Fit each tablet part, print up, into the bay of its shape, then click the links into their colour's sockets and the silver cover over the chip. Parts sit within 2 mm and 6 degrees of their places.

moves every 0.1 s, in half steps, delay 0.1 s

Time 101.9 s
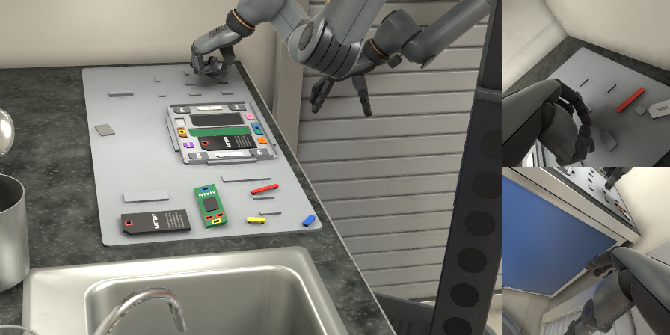C529 R563694682499600501401499514096t517487622i529606623m506607625r482607621e661604706 L489678669501600503600499505000t517463607i524451608m506456567r487459559e543622583

L500514500498500500500m500500501
L500508500m500500501
L500504500m500500501r500500501
Lm500500501
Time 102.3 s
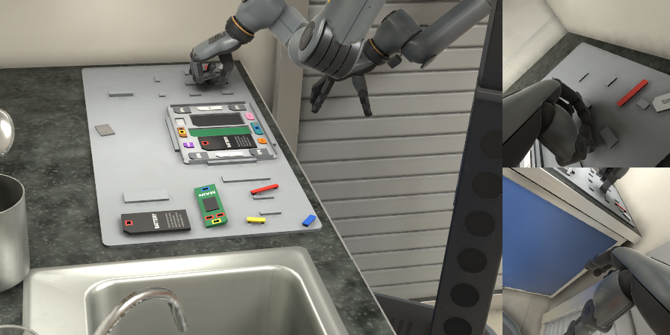C529 R563694682499600501401499514096t517487622i529606623m506607625r482607621e661604706 L489680669501600502600499505000t517463607i524451608m506456568r487458560e543622583

hold
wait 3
L502498500
hold
hold
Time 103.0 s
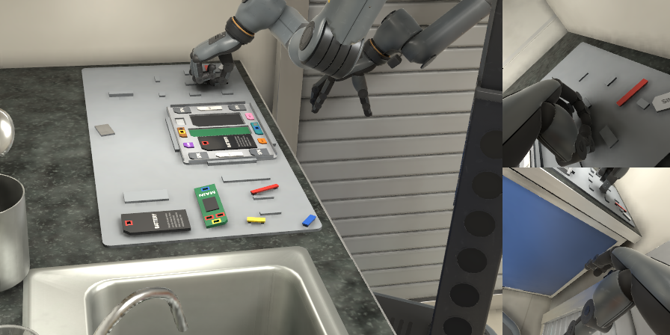C529 R563694682499600501401499514096t517487622i529606623m506607625r482607621e661604706 L489680669501600502600499505000t517463607i524451608m506456568r487459561e543622583

hold
L500494500t500500499i500499500m500500501r500500501
L499486504t500505501i501491501m500500503r500501503
L502480517502502500500t500511501i502483501m500500505r500501505
L509474535504506499500t500513502i502482501m500500505r500501505
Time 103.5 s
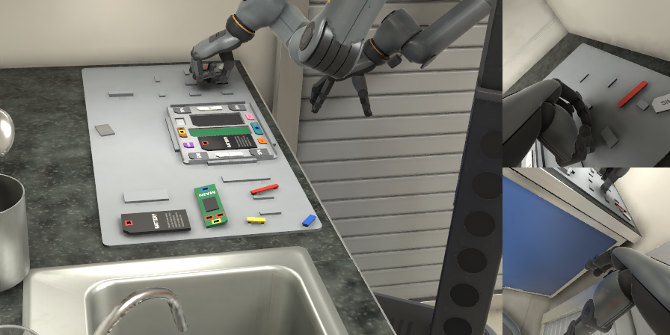C529 R563694682499600501401499514096t517487622i529606623m506607625r482607621e661604706 L489678669501600503600499505000t517465607i525446609m506456570r487459563e543622584

L515472561509510498500i501488500
L519474582513512497500t500505500m500500502e489494543
L519488590513514497500t500501499e489490549
L518504586513512499500e495490550
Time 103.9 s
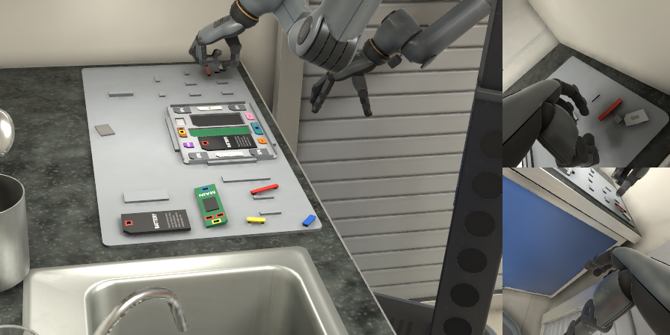C529 R563695682499600501401499514096t517487622i529606623m506607625r482607621e661604706 L493673684503599510600497497016t517476609i526431609m506456575r487460567e541621593

L515514565510510500500t500500499
L510518539508506500500
L504512517
hold
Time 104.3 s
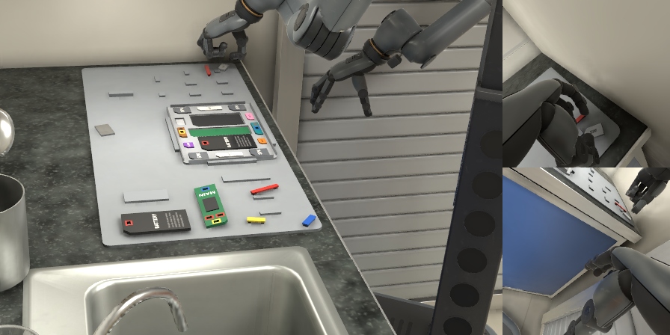C529 R563695682499600501401499514096t517487622i529606623m506607625r482607621e661604706 L496676697505599516600497491016t517476607i526431609m506456575r487460567e541620599

hold
hold
hold
L500516500t500498500i500503500
L500530500t500495500i499505500
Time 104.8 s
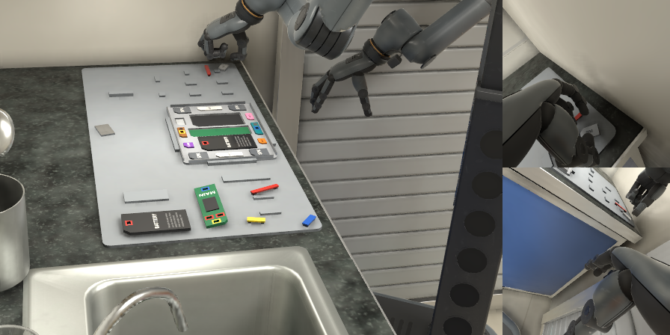C529 R563694682499600501401499514096t517487622i529606623m506607625r482607621e661604706 L496676697505599516600497491016t517476607i526431609m506456575r487460567e541620600

L500526500500502500500
L500514500i499505500
Li499505500
Lt500499500i500505500
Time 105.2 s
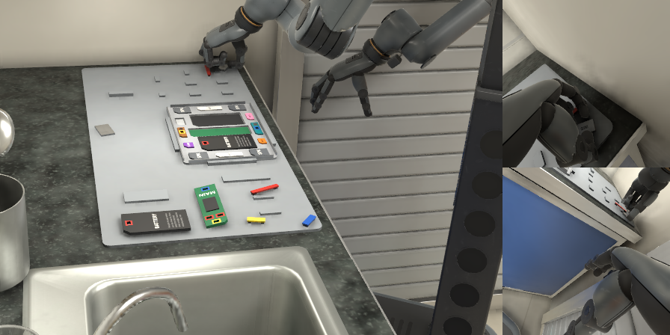C529 R563694682499600501401499514096t517487622i529606623m506607625r482607621e661604706 L495681697505599516599497490008t517471607i525437609m506456575r487460567e542620600

Lt500498500i500505500
Lt500497500i500505500
Lt500497500i500505500
Lt500500499i500502498m500500499r500500499
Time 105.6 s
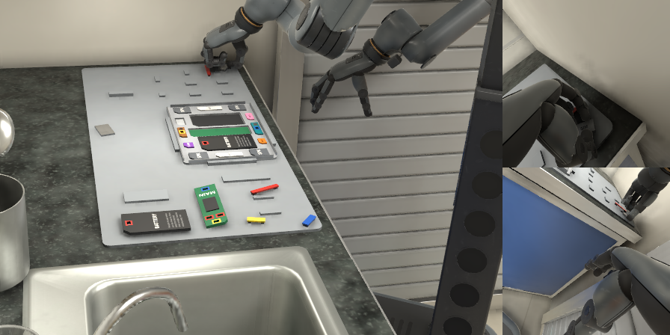C529 R563694682499600501401499514096t517487622i529606623m506607625r482607621e661604706 L496681697505599516599497490005t517470608i525442610m506456575r487460567e542620600

L502498500t501498498i500504497m500500497r500500497
L500492498500498500500
L490482488498494500500t501494498i500505498m500500497r500500497
L483476476498490498500m500500497r500500497
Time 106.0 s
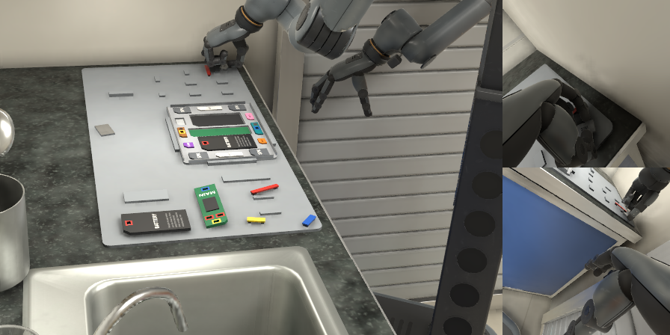C529 R563695682499600501401499514096t517487622i529606623m506607625r482607621e661604706 L495680696505599516600497491005t517471607i525442609m506456572r487460564e542620600

L488484481498492498500t501495499m500500497r500500497
L495494493t501497499i500503498m500500497r500500497
Lm500500497r500499498
hold
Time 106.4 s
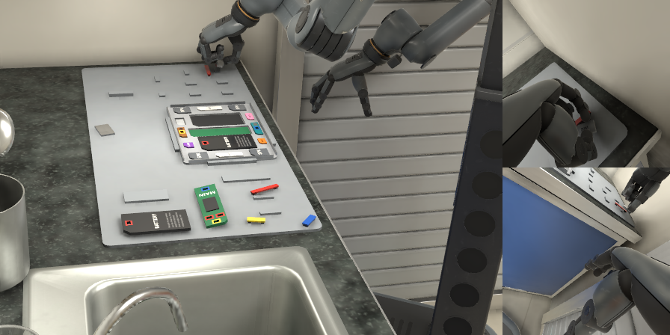C529 R563694682499600501401499514096t517487622i529606623m506607625r482607621e661604706 L493677693505599515600495496005t517471608i525442609m506456569r487460561e542620598

L497498497500498502500t500497499i500503499m500500499r500499500
L476488468496484499500
L454480437495470497500m500500501r500500501e492500482
L441484422492462498500e488500479
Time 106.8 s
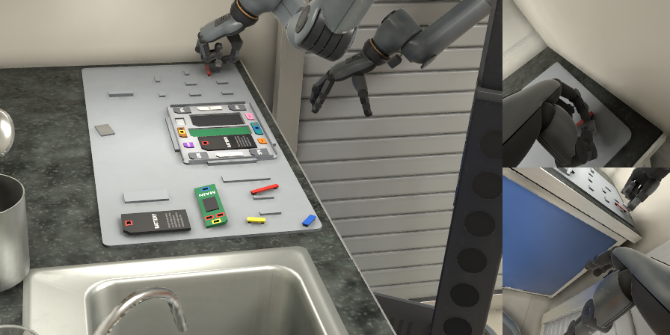C529 R563694682499600501401499514096t517487622i529606623m506607625r482607621e661604706 L490675689504599514600495504005t517470608i525442610m506456567r487459560e541620596

L437492415492460498500e488498481
L435496412492458498500t501496498e474490478
L435498412490458500500i500504498m500500499r500500499e469486481
L435498414492458500500e478490489
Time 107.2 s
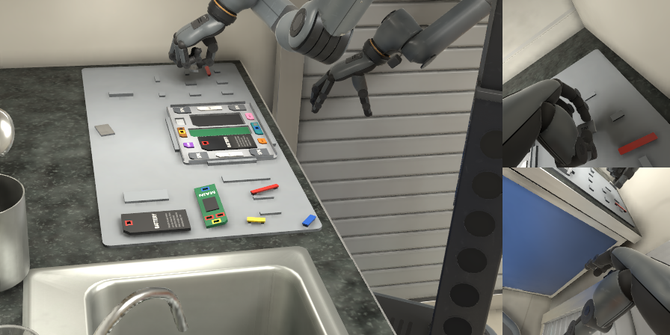C529 R563694682499600501401499514096t517487622i529606623m506607625r482607621e661604706 L476673670502600509594495534005t517470608i525442610m506456568r487459561e536619592

L437502415492458500500e485492495
L442508420492462500500t501497499i500503498e486492499
L448516429494466501500m500500501e487492501
L462520449496474501500
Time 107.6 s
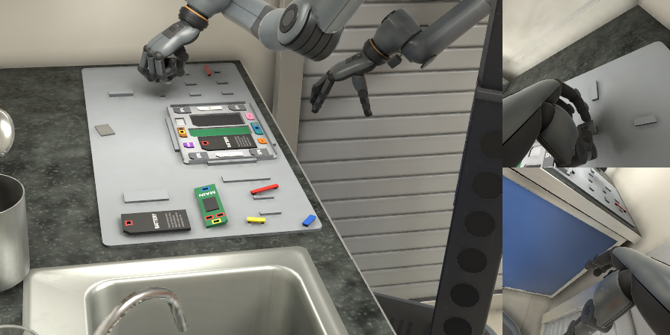C529 R563694682499600501401499514096t517487622i529606623m506607625r482607621e661604706 L462674652500600504579498561005t517470608i525442610m506456567r487459560e533617591

L476520468498484502500r500500501
L489518485498492502500
L499516496
L502512500
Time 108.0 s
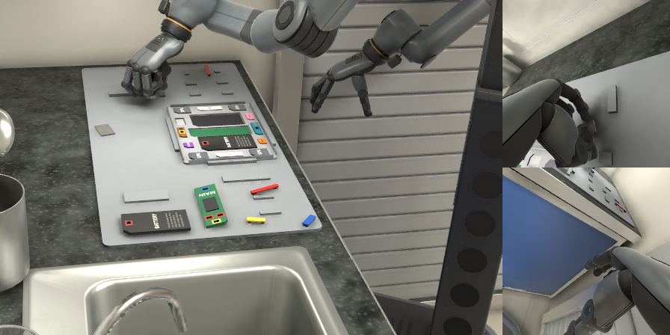C529 R563694682499600501401499514096t517487622i529606623m506607625r482607621e661604706 L458679645499600502572499569005t517470608i525442609m506456568r487459561e532616592

L500510500
hold
hold
hold
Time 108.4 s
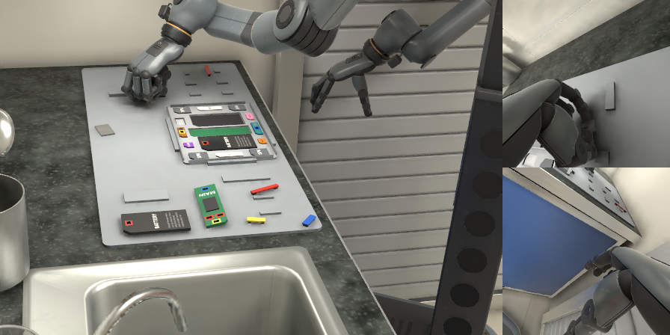C529 R563694682499600501401499514096t517487622i529606623m506607625r482607621e661604706 L458680645499600502572500569005t517470608i525442609m506456568r487459561e533616593

Lt500498499i500502499
L500502500t500499500i500501500
Lt500501500i500499500
Lt500502500i500498500
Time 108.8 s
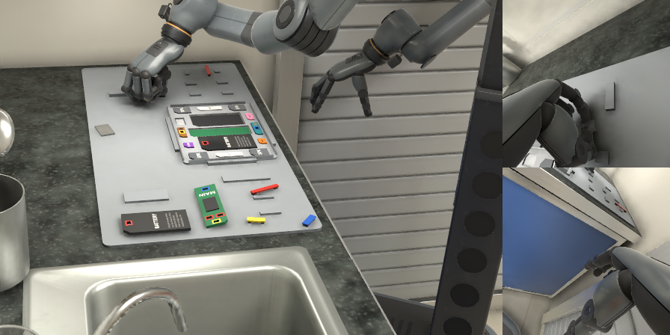C529 R563694682499600501401499514096t517487622i529606623m506607625r482607621e661604706 L458681645499600502572500569005t517470608i525442610m506456568r487459561e533616593

L500496500t500503500i500497500
L500490500500502500500t500505500i501492500m500500502r500500502
L500480500500512500500t500509500i501488500m500500504r500501504
L500474498500526500500t500512502i501485500m500500505r500501504
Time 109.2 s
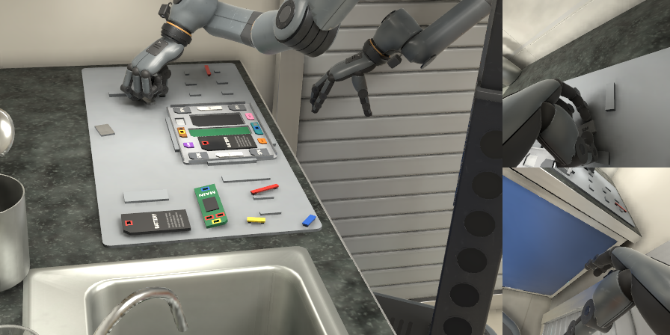C529 R563695682499600501401499514096t517487622i529606623m506607625r482607621e661604706 L458679645499600502573500568012t517475608i525437609m506456569r487459562e533617591

L500472498500544500500t500508501m500500504r500501503
L500474498498560500500t500503499m500500503r500500502e495496429
L500478500498570502500t500500499e491490420
L500486500498576502500i500500499r500500501e489484420
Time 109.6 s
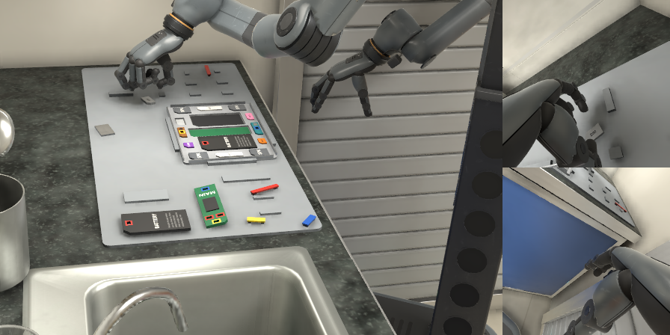C529 R563694682499600501401499514096t517487622i529606623m506607625r482607621e661604706 L458673645499600501593500536027t517484608i527424610m506456574r487460566e532616577

L500494500498578500500e488478424
L500498500500578500500
L500506498500580500500
L500510498500578498500
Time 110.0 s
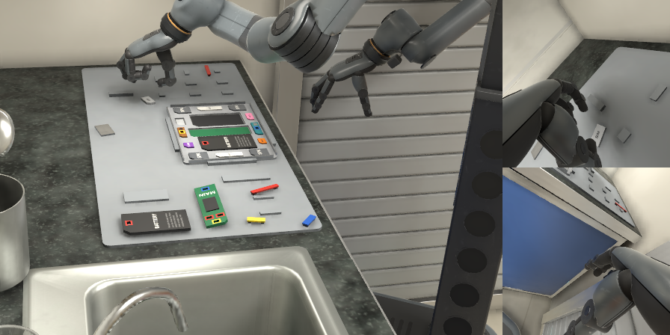C529 R563695682499600501401499514096t517487622i529606623m506607625r482607621e661604706 L458672645499600500598501478027t517484608i527424609m506456575r487460566e529610562

L500510500500572498500e466450460
L498510500500564498500
L497512497500546498500
L498510500500528500500
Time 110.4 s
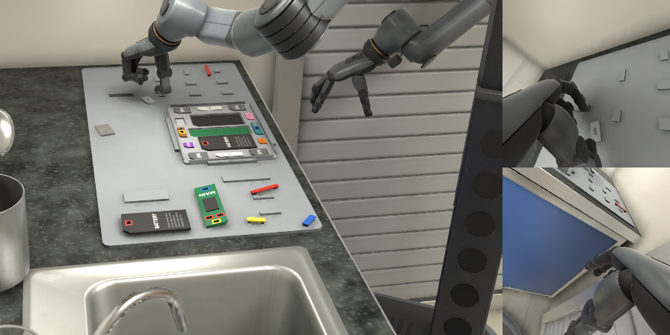C529 R563694682499600501401499514096t517487622i529606623m506607625r482607621e661604706 L458675645500600499574499433027t517484608i527424609m506456575r487460566e522601556

L498504500500514500500
hold
hold
hold
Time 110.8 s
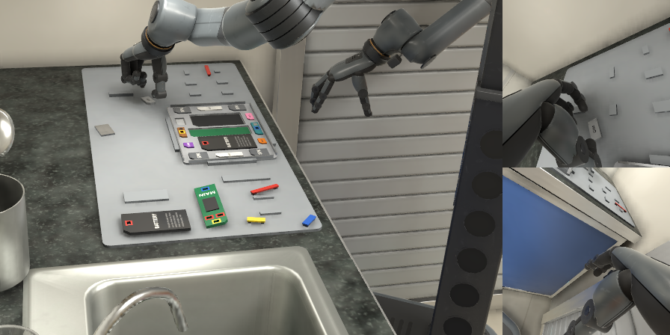C529 R563694682499600501401499514096t517487622i529606623m506607625r482607621e661604706 L458676644500600499568499426027t517484608i527424609m506456575r487460566e520599555

L500516502t500495499i499505500
L502530502
L502526500t500495500
L500514500i499505500
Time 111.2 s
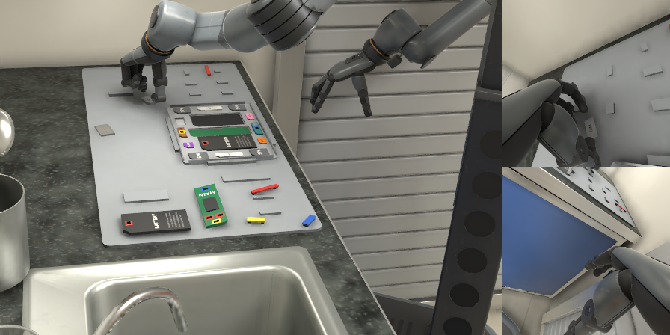C529 R563694682499600501401499514096t517487622i529606623m506607625r482607621e661604706 L458680645501600499568499426021t517480607i526429609m506456575r487460566e521601557

Lt500498500
Lt500498500i499505500
Lt500497500i499505500
Lt500497500
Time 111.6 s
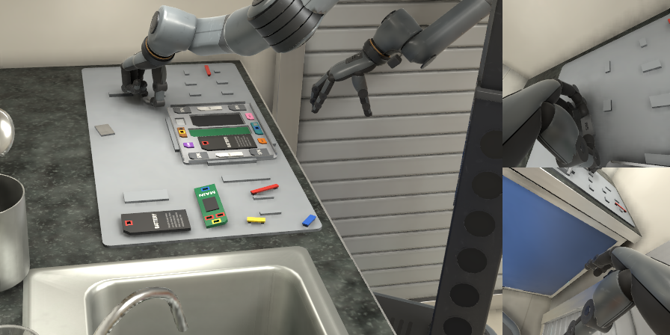C529 R563694682499600501401499514096t517487622i529606623m506607625r482607621e661604706 L458681645500600499568499426015t517477608i526434609m506456575r487460566e521602558

Lt500501500i500501500
Lt501498499i500502499m500500499r500500499
L500496498t501496499i500504498m500500497r500500497
L503490497500502500500t501497499i500503499
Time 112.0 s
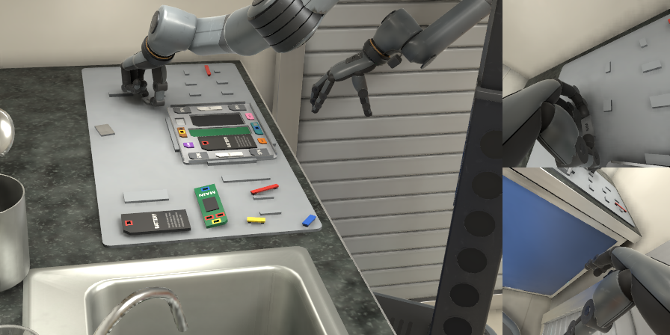C529 R563695682499600501401499514096t517487622i529606623m506607625r482607621e661604706 L458681645500600499568499427015t517477608i526434609m506456574r487460566e521602557

L511482488502506500500t500495498i499506498m500500497r500500497
L522476472503512503500m500500497r500500497
L540472447503522503500m500500497r500500497
L554474430505532505500m500500497r500500497
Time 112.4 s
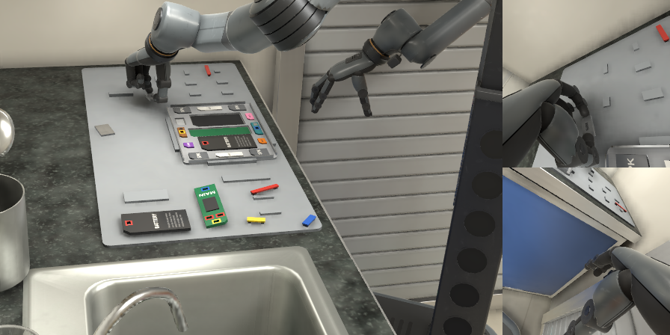C529 R563695682499600501401499514096t517487622i529606623m506607625r482607621e661604706 L463676638499600501560502420014t517476608i526434610m506456570r487460561e523596548

L560492423505534505500
L557508426503532505500m500500497r500499497
L543518446503524503500
L526518467502516500500
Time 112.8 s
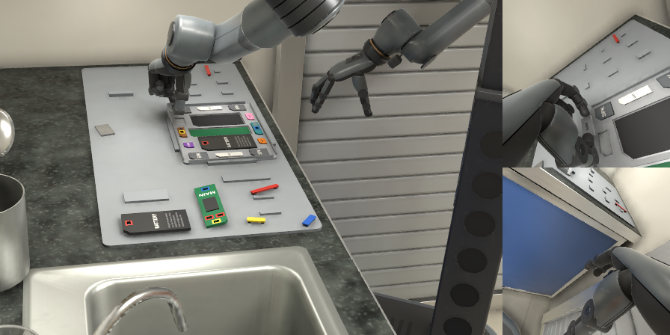C529 R563694682499600501401499514096t517487622i529606623m506607625r482607621e661604706 L475676623495600505541507409014t517475608i526434610m506456566r487459558e527585534

L514512485500508500500m500500497r500499499
L503504495
hold
L500500500
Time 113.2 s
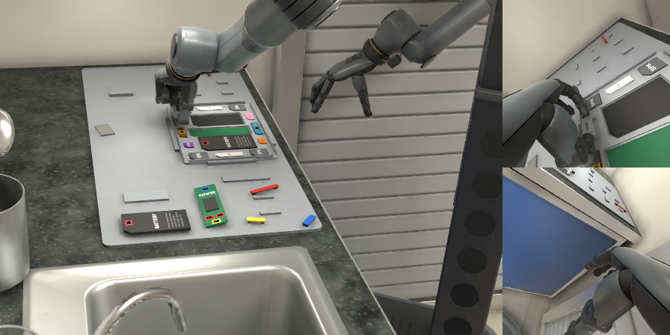C529 R563694682499600501401499514096t517487622i529606623m506607625r482607621e661604706 L476678621495600505538507408014t517475608i526434610m506456563r487458557e527584533

hold
L502506502503500503500
L502512502505498505500
L502512500
L500508498
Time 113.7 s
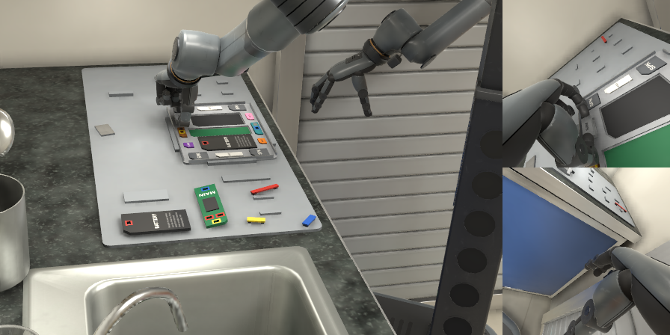C529 R563695682499600501401499514096t517487622i529606623m506607625r482607621e661604706 L476679622493599507538509408014t517475608i526434610m506456563r487458557e529587533

L502504498
L504502499
L502504500494500490500
L500504500489500483500
